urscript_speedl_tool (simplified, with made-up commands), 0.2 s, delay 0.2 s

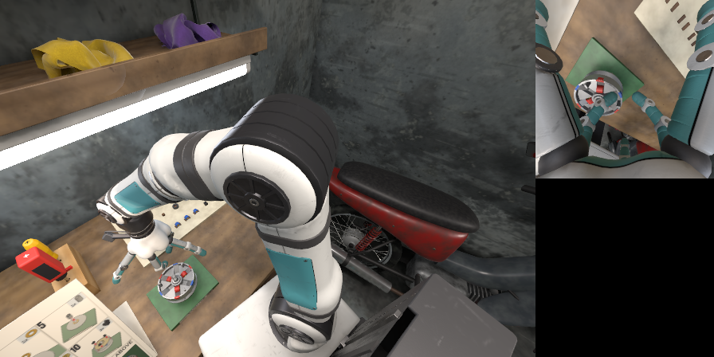R -305 609 279, 0 100 -1, 79 1 61, 155, tips 0 -119 127, 111 -37 129, 12 17 147, -69 95 129, -20 -6 147. Base. Camera 730, 0 71 70, 100 0 0

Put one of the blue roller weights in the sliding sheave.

speedl(in_tool([0.183, 0.140, 0.076, -0.02, -0.01, -1.08]), a=5)
rq_move(5)
set_thumb([0.000, 0.000, 0.000])
set_index([0.000, 0.000, 0.000])
set_middle([0.000, 0.000, 0.000])
set_ring([0.000, 0.000, 0.000])
set_little([0.000, 0.000, 0.000])
set_base([0.000, 0.000, 0.00])
